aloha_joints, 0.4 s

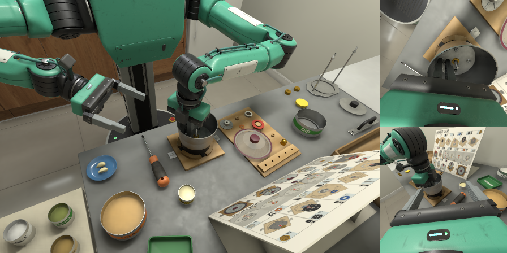R joints 127 72 -136 138 2 -13 -89, 509 -167 182, 63 73 -26, 76 -65 0, 110. L joints 84 16 -81 98 85 -97 23, 537 -20 63, 0 -1 -100, 85 52 0, 8. Torso joints 541. Base. Camera 906 -230 550, -58 35 -74, 46 89 6
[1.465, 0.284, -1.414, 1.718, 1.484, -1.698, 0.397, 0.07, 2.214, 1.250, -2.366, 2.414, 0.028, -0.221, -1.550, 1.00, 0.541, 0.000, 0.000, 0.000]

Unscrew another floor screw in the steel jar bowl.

[1.451, 0.276, -1.399, 1.714, 1.469, -1.727, 1.334, 0.00, 2.221, 1.248, -2.370, 2.414, 0.033, -0.221, -1.551, 1.00, 0.540, 0.000, 0.000, 0.000]
